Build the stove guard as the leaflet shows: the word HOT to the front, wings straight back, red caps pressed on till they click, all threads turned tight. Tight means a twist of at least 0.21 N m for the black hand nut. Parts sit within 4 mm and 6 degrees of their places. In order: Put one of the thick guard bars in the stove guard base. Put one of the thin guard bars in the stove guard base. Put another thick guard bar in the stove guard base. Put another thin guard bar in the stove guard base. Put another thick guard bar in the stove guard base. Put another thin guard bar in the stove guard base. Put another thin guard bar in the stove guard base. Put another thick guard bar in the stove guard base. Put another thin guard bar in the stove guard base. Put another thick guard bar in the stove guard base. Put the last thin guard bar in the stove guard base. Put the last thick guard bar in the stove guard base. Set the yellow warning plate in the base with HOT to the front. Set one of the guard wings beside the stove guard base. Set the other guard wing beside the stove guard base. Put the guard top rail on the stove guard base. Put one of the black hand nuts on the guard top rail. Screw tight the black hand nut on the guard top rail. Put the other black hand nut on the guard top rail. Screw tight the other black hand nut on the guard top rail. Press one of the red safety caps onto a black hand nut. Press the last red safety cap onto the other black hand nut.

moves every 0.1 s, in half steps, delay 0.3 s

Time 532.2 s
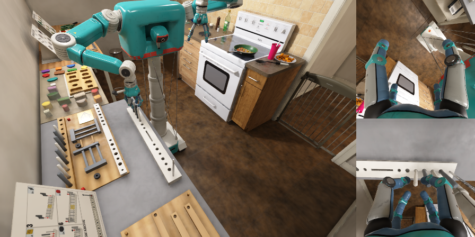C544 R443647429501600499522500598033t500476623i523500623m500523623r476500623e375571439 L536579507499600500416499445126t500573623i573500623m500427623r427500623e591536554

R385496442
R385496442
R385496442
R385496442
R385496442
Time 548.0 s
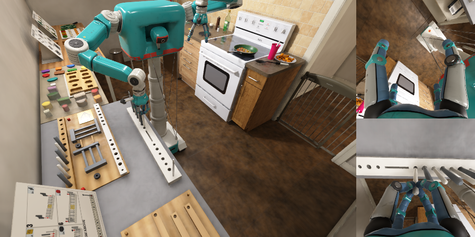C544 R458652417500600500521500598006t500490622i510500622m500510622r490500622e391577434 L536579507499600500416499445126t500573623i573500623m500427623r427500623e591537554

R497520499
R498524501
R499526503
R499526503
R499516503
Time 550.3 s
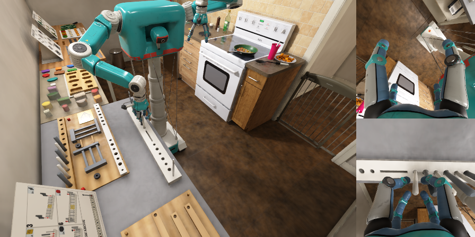C544 R458660417499600501521499598033t500476623i523500623m500523623r477500623e393581435 L536579507499600500416499445126t500573623i573500623m500427623r427500623e591537554

R501436502
R499428503
R498430501
R499446503
R499462503
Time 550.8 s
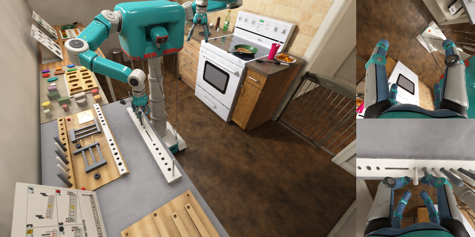C544 R458650417499600501521500598033t500476624i524500623m500523623r477500623e391576434 L536579507499600500416499445126t500573623i573500623m500427623r427500623e591537554

R498480501
R500492500
hold
hold
hold
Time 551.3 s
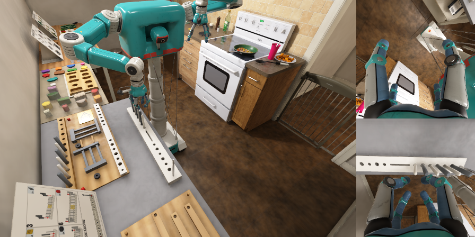C544 R458638417499600500521500598033t500476624i524500623m500523623r477500623e389570434 L536579507499600500416499445126t500573623i573500623m500427623r427500623e591537554

B506500500
B518500501
B529500502
B540500503
B549500504
R500498500 B556500505
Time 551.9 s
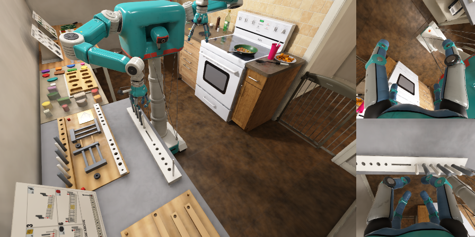C544 R458637416499600500521500598033t500476624i524500623m500523623r477500623e391570431 L537579506500600499416499445126t500573623i573500623m500427623r427500623e593537551

B560501505
B563501504
B562501502
B559501501
B553501500
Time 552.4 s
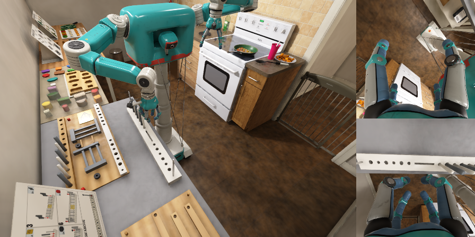C544 R476638390499600501520500598033t500476624i524500623m500523623r477500623e408570407 L554579482499600500417499444126t500573623i573500623m500427623r427500623e608537529

B544501499
B535501498
B523501498
B510501497
hold
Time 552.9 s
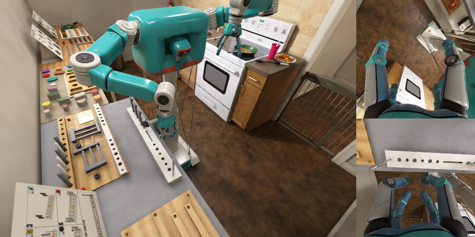C544 R495638365499600501519499598033t500476624i524500623m500523623r477500623e426570381 L572579457499600500418499443126t500573623i573500623m500427623r427500623e624537506

hold
hold
hold
R480500500 B500500500
R454498504
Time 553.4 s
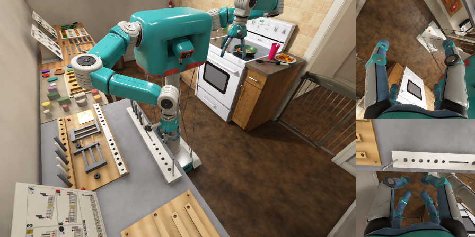C544 R497638361499600500519500598033t500476624i524500623m500523623r477500623e429570376 L574579453500600500418499443126t500573623i573500623m500427623r427500623e628537501

R422500506
R397502508
R382502508
R377502506
R375504507
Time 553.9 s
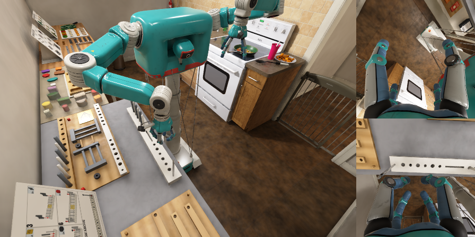C544 R488638361499600500519500598033t500476624i524500623m500523623r477500623e420568378 L575579452499600500418499443126t500573623i573500623m500427623r427500623e628537500

R373504507500502500500
R374504509
R376502509
R375502507
R375504507
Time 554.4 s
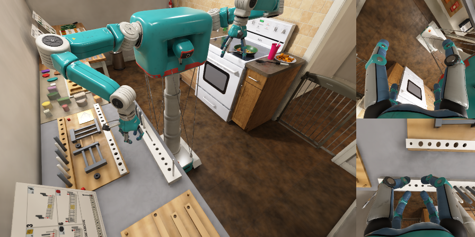C544 R455640362499600500520500598033t500476624i524500623m500523623r477500623e395558392 L574579453499600500418499443126t500573623i573500623m500427623r427500623e628537500

R375504507
R375504507
R375502507
R375502507502500499500
R373504507
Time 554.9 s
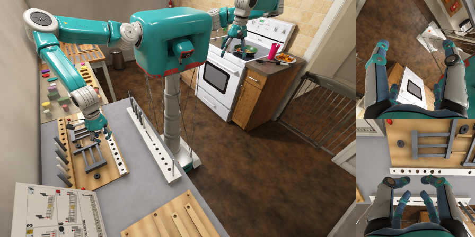C544 R420642364499600500520500598033t500476624i524500623m500523623r477500623e384544408 L574579453499600500418499443126t500573623i573500623m500427623r427500623e628537500

R375506507500500500500
R384508503
R398514499
R430522492
R460522488
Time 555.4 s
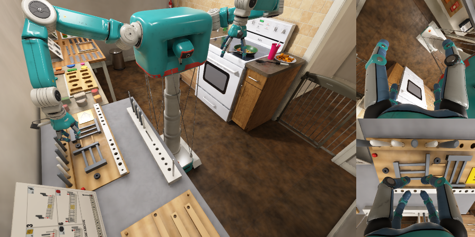C544 R386643365500600500521500598033t500476624i524500623m500523623r477500623e381537415 L574579453499600500417499443126t500573623i573500623m500427623r427500623e628537500

R484514492
hold
hold
hold
hold
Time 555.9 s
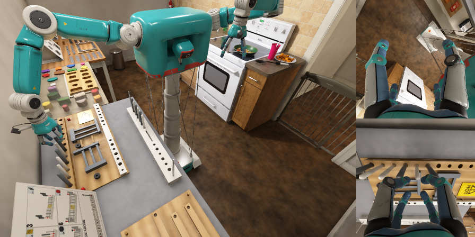C544 R369649363500600500521500598033t500476624i524500623m500523623r477500623e381543412 L574579453499600500418499443126t500573623i573500623m500427623r427500623e628537500

hold
hold
R492508501t500509500i491500500m500492500r507500501
R484518502t500513500i488500500m500488500r511500501
R486530502499500498500t500512500i487500500m500488500r512500500
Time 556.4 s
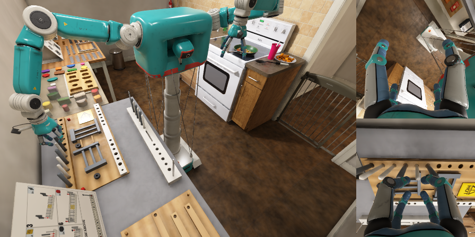C544 R369649363500600500521500598033t500476624i524500623m500523623r477500623e381543412 L574579453499600500418499443126t500573623i573500623m500427623r427500623e628537500

R492538501t500504498i494500498m500494498r506500498
R498534501t500509496i487500494m500488494r513500494
R500524500t500503499i496500499m500497499r504500499
R501514502t500506498i493500497m500493497r508500497
Rt500511494i486500492m500486492r514500492
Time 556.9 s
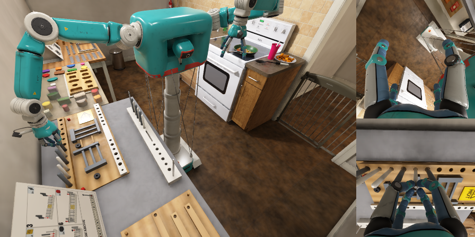C544 R367655363501600500521500598010t500489623i512500623m500512623r487500623e381548409 L574579453499600500417499443126t500573623i573500623m500427623r427500623e628537500

Rt500513493i482500490m500482490r517500490
Rt500511494i485500491m500484491r515500491
Rt500510495i486500492m500486493r514500492
Rt500509495r513500493
Ri487500493m500487493
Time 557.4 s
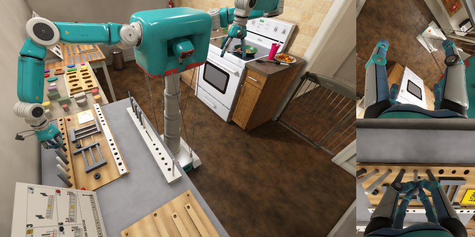C544 R367659363500600500521500598006t500491622i510500622m500511622r490500622e381550408 L574579453499600500418499443126t500573623i573500623m500427623r427500623e628537500

Rt500508495i488500493r512500493
Rt500508496i488500494m500488494r512500494
Ri489500494m500489494r511500494
hold
hold
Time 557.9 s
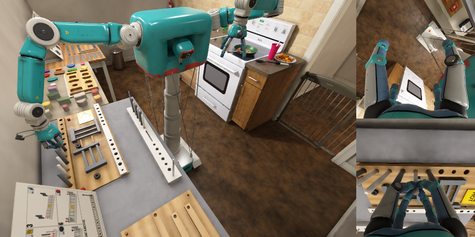C544 R367658363500600500521500598007t500491623i510500622m500511622r490500622e381550408 L574579453499600500418499443126t500573623i573500623m500427623r427500623e628537500

R501480502m500489495
R501458502t500507496
R503438503i490500495m500490495r510500495
R515432509
R549454529
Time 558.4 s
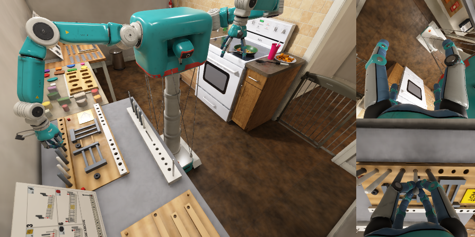C544 R367657363500600500521500598007t500490623i510500623m500511623r490500622e381549409 L574579453499600500418499443126t500573623i573500623m500427623r427500623e628537500

R588482544e498460531
R612498540
R624502526
R624504517
R626506512500502500500
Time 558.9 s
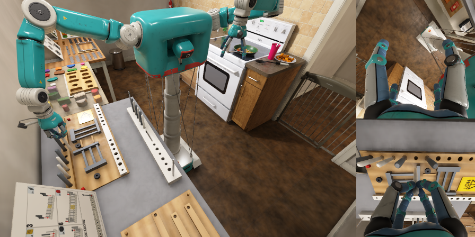C544 R374645367500600500521500598007t500490623i510500623m500511623r489500623e381537416 L574579453500600500418499443126t500573623i573500623m500427623r427500623e628537500

R626506512
R626504512
R628504511
R626504512
R628504511
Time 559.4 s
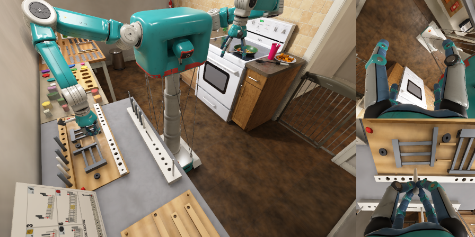C544 R412647374500600500521500598007t500490623i510500623m500511623r489500623e382539412 L574579453500600500418499443126t500573623i573500623m500427623r427500623e628537500

R628504511e543570437
R625504513e559570434
R619504515497500499500e569564437
R608508524e569560447
R592508533
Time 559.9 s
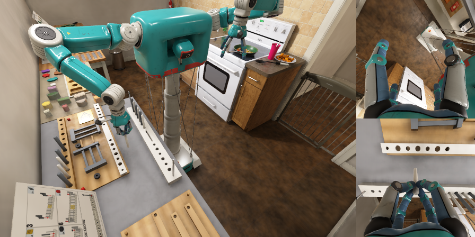C544 R447648377500600500521500598007t500490623i510500623m500511623r489500623e389557398 L574579453500600500418499443126t500573623i573500623m500427623r427500623e628537500

R565508531
R543504525
R520502516
hold
R499498503
